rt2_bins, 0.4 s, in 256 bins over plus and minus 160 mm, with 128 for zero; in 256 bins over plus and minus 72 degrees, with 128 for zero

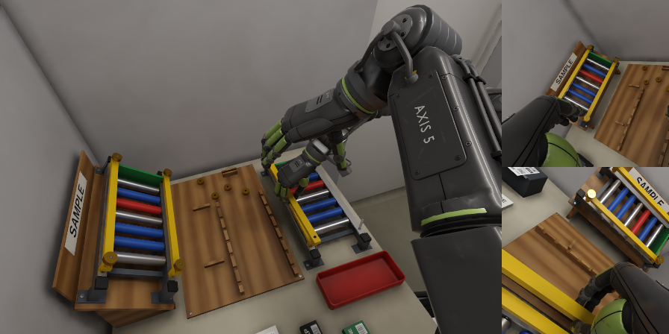R 507 -83 137, 6 1 -100, 80 60 5, 13, tips 15 31 124, 24 59 125, 6 59 125, -10 43 56, -22 42 51. L 456 91 459, 0 0 -100, -100 0 0, 96, tips 15 12 123, 21 -106 124, 4 -106 125, -13 -107 122, -28 -104 102. Base. Camera 419 442 782, 26 -67 -70, -95 -30 -6

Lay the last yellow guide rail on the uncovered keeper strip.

0 75 74 132 127 128 127 255 128 128 128 128 128 128 128 128 128 128 128 128 128 128 128 128 128 128 128 128 128 0 128 128 128 128 128 128 128 128 128 128 128 128 128 128 128 128 128 128
